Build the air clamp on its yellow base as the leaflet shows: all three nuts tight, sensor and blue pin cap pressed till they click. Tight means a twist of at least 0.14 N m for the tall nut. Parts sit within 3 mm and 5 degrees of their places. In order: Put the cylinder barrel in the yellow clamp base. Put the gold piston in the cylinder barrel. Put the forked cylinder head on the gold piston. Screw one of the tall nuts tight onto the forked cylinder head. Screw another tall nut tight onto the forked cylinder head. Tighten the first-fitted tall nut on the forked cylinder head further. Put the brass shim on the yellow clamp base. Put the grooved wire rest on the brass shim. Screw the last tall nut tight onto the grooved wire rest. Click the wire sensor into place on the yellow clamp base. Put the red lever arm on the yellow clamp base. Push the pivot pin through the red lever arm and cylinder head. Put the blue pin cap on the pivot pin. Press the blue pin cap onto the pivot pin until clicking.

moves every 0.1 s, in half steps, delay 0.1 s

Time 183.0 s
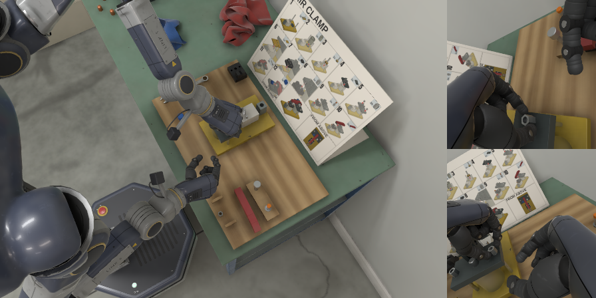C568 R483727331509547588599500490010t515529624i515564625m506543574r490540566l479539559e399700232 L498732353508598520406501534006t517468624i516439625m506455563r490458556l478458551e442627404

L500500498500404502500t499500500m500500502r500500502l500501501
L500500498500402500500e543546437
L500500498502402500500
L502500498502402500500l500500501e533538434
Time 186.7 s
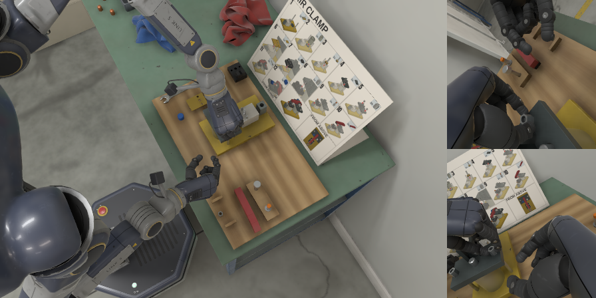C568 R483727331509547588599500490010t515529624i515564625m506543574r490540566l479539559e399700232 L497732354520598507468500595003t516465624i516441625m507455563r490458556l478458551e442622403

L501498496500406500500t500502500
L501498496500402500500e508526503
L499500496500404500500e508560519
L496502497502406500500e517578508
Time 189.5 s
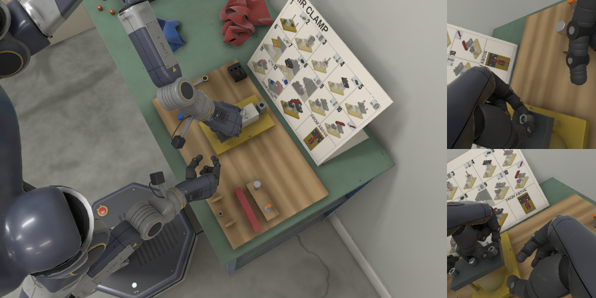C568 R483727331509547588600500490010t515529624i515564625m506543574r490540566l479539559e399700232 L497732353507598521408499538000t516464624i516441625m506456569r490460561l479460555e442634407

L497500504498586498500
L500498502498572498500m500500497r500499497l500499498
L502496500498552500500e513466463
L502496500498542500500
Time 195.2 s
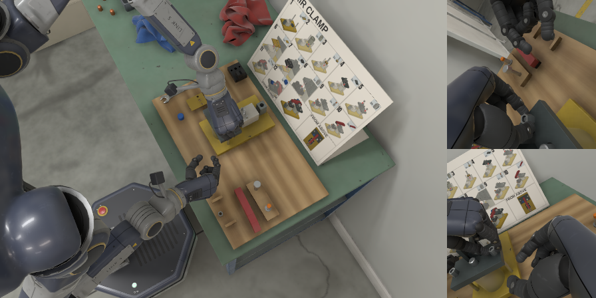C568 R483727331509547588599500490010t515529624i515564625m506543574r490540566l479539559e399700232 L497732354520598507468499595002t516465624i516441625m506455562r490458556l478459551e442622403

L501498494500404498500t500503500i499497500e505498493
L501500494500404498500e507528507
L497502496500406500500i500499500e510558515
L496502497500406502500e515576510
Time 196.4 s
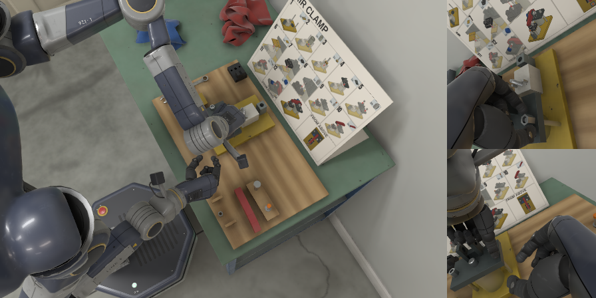C568 R483727331509547588599500490010t515529624i515564625m506543574r490540566l479539559e398700232 L498732353484598513438500422008t515470624i516437625m506456569r490460564l479460557e454646388

L498500500502498500500
L496500499m500500502r500500501
Lt500497500i500503500m500500503
Lt499496500i500504500
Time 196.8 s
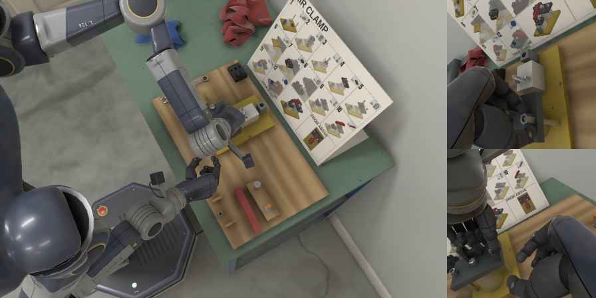C568 R483727331509547588599500490010t515529624i515564625m506543574r490540566l479539559e398700232 L498732353483598513441500419008t515470624i516437625m506456572r490460566l479461559e455647385

L498498500498504500500t499496500i500504500
Lt499496500i500505500
L498498502500506500500t500496500i500499500
L498500500500534500500t501500500i500502500
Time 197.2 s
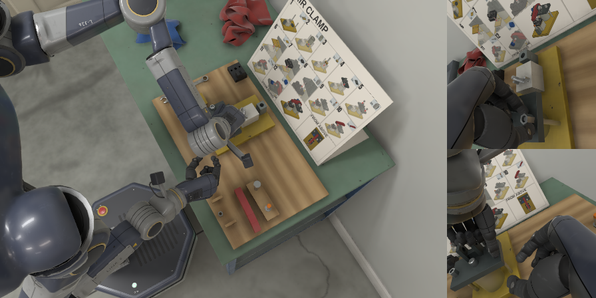C568 R483727331509547588600500490010t515529624i515564625m506543574r490540566l479539559e399700232 L498732353483598513439500421003t515466624i515440626m506456574r490460566l479461559e454647386

L496500497500570500500t501494498i501507498m500500499e485474538
L494498499500590500500t501489496i502513496m500500497r500500497l500500497
L494500501500594500500t501484495i503516494l501500497e468460562
L494500501498594500500t501485495m500500497r500500497
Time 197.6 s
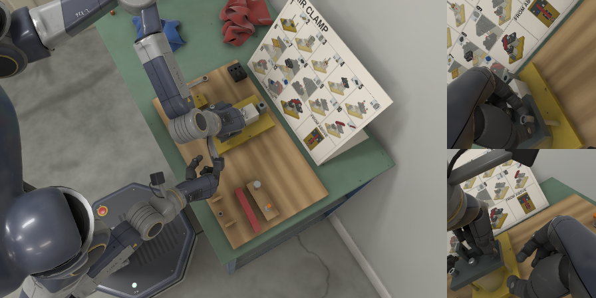C568 R483727331509547588600500490010t515529624i515564625m506543574r490540566l479539559e399700232 L498732353492598520407499464001t516465624i516441626m507456572r490460564l479461558e451642393

L494498501498596500500t501484494i503515494m500500497r500500497l501499498e458462559
L494500501498596500500m500500497l500500498e451476564
L494498501498590500500m500500497r500500497l500500498
L496498501498558498500t500485495m500500497r500500497l500500498
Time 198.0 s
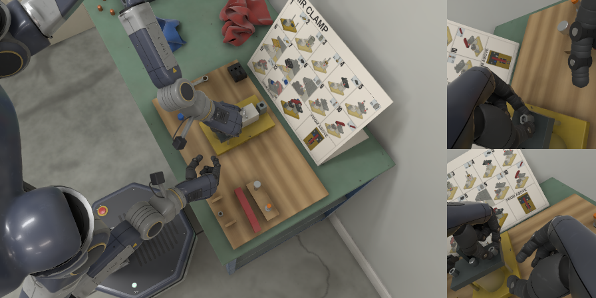C568 R483727331509547588600500490010t515529624i515564625m506543574r490540566l479539559e399700232 L497732353507598520406499535000t516464624i517442625m507456569r490460561l479460555e442635407

L498498500500522498500
Li502516494m500500497r500499497l500499498
hold
Lt500488496i501513495m500500498
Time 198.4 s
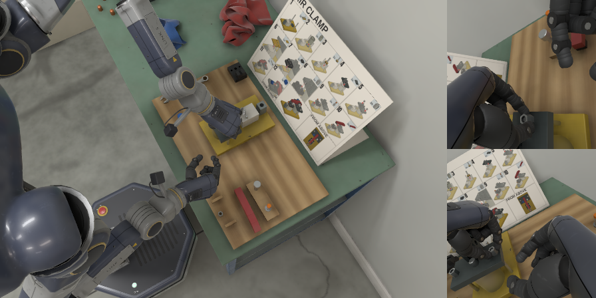C568 R483727331509547588599500490010t515529624i515564625m506543574r490540566l479539559e399700232 L497732353511598519414500551001t515464624i517442625m507456566r490459558l479460553e439632410

Lt500495499i500505499m500500501r500500501
Lt500501500i500499500r500501501l500501501
Lt501502500i501498500
Lt500503500i500497500
Lt500503500i500497500
Li500497500
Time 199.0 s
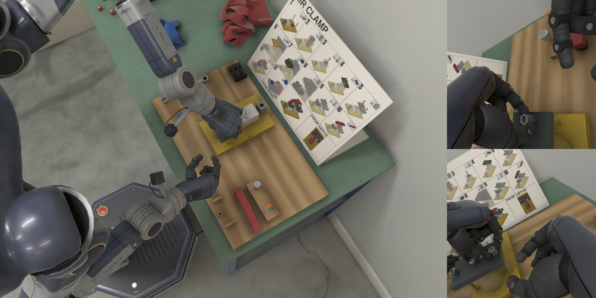C568 R483727331509547588599500490010t515529624i515564625m506543574r490540566l479539559e399700232 L497732353511598519414500551005t516467624i517439625m507456566r491460558l478460553e439632410

Lt500502500i500498500m500501503r500500502l500500502
Li499499500m500501505r500499505
Lm500500505l500500504
Lt500501500m500500505r500501503
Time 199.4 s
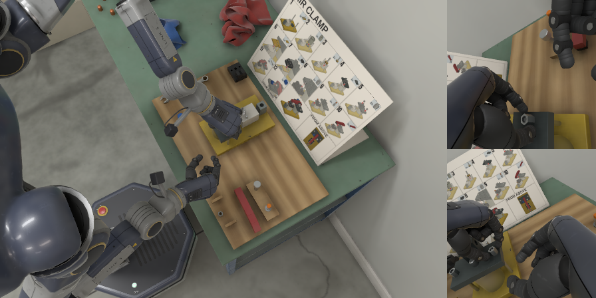C568 R483727331509547588600500490010t515529624i515564625m506543574r490540566l479539559e399700232 L497732353511598519414500551008t515470624i516436626m507457570r491460561l478460555e439632410

Lm500500502r499500502l500500503
L498500500500496500500m499500502r499500502
L500500500500464500500m499500502r500500502l501500502
L500500498500426500500r500500502e525546479
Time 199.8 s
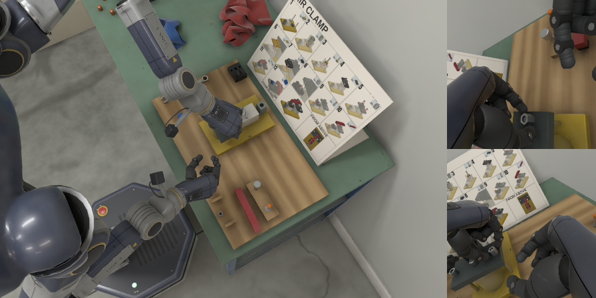C568 R483727331509547588599500490010t515529624i515564625m506543574r490540566l479539559e399700232 L497732354510598520411500546009t515470624i516436626m506457573r490460564l478460558e439632410

L502498498500404500500e540546457
L504498499500398500500e549542436
L502500498502400500500
L500500498502408500500e537540436
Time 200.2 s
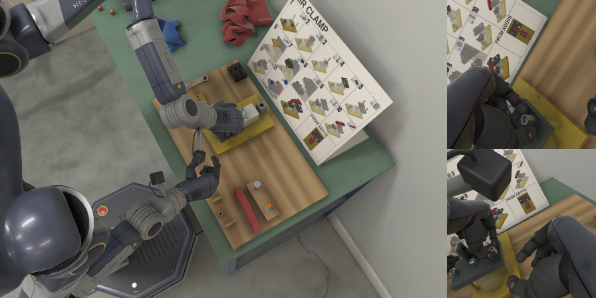C568 R483727331509547588599500490010t515529624i515564625m506543574r490540566l479539559e399700232 L498732353495598520403499477009t515470624i516436626m506457574r490460566l479460559e446642402

L498498500502442500500
L498500500502480500500
L498500500500496500500
hold
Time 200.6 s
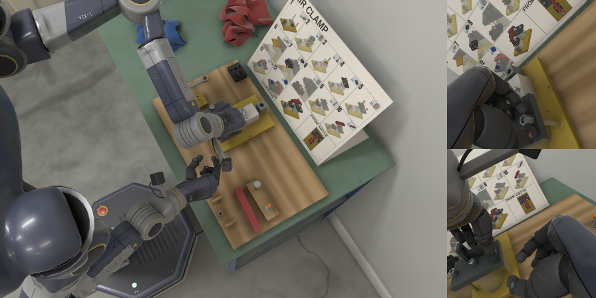C568 R483727331509547588599500490010t515529624i515564625m506543574r490540566l479539559e399700233 L498732353488598518417500444009t515470624i516436626m506457574r490460566l479460559e451648393

Lt500497500i500504500
L496500501t500495500i500505500
Li500506500
L496500501t500495500i501506500
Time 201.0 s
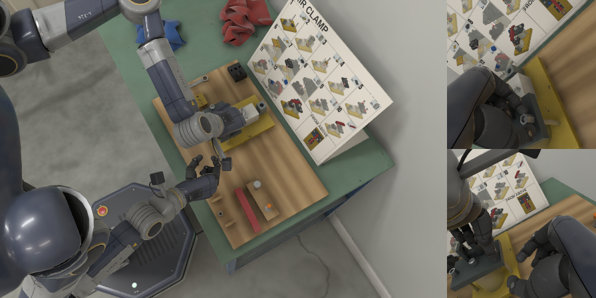C568 R483727331509547588599500490010t515529624i515564625m506543574r490540566l479539559e399700232 L498732353487598518417499444004t515467624i516439626m506457574r490460566l479460559e451648393

L496500501t500496500i500501500
L496500501500508500500t500497499i501505498
L496500501500518500500t500492497i501511496m500500498r500500498l500500499
L496500501500524500500t501486495i503517494m501500497r500500497l500500497
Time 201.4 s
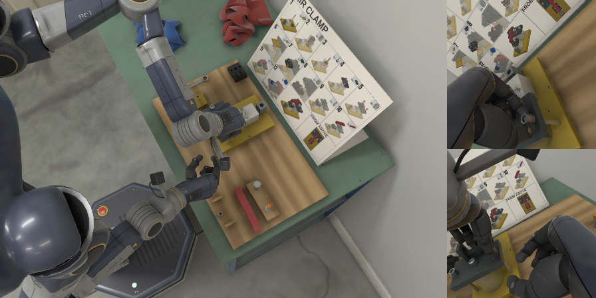C568 R483727331509547588599500490010t515529624i515564625m506543574r490540566l479539559e399700232 L498732353488598518415499448002t516465625i516441626m506457575r490460566l479460559e451647394

L496500499500524500500t501485495i503517494e494484515
L496500499500516500500t500487496i502514495m500500497r500500497
Lt500485495i503515494m500500497r500500497l501499498
Lt499487496i502514495m500500497l501499498
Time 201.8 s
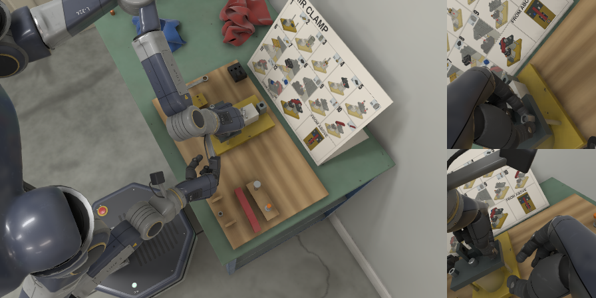C568 R483727331509547588599500490010t515529624i515564625m506543574r490540566l479539559e399700232 L497732354491598520408500460000t516465624i516442626m506457571r490460562l479460556e450645397

Lt499489496i502513495m500500497r500500497l501499498
Lt500485494i503516493m500500497l500500498
L496500499498512500500t501476489i505525488m500500497r500499497l500500498
L496500499498524500500t502473488i506528486m500500497l500500498
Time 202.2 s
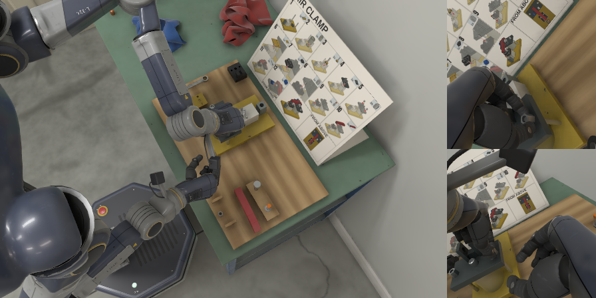C568 R483727331509547588600500490010t515529624i515564625m506543574r490540566l479539559e399700232 L497732354491598520408499462000t516465624i516442625m507456567r490460559l479459554e450645397

L496500499500520500500t502472487i505529485m500500497r500499498l500499498
Lt502471486i506531484r500499499
Lt502468484i507534482m500499498r500499499
Li507534481
